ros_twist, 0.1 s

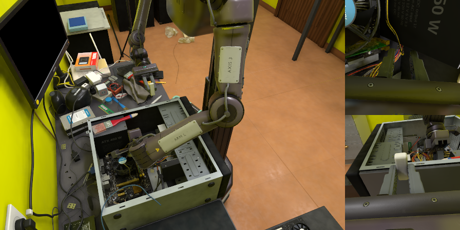R 224 -42 210, 1 98 -21, 100 -1 0, 18. L 352 105 78, -1 -74 -67, 0 -67 74, 24. Base. Camera 425 773 901, -24 -65 -72, -94 35 0

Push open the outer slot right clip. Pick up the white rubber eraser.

right_twist: {linear: {x: -0.001, y: -0.002, z: -0.004}, angular: {x: 0.00, y: 0.00, z: 0.00}}
right_gripper: {position: 0.009}
left_twist: {linear: {x: 0.000, y: -0.013, z: -0.023}, angular: {x: 0.00, y: 0.00, z: 0.00}}
left_gripper: {position: 0.024}
cmd_vel: {linear: {x: 0.000, y: 0.000}, angular: {z: 0.00}}
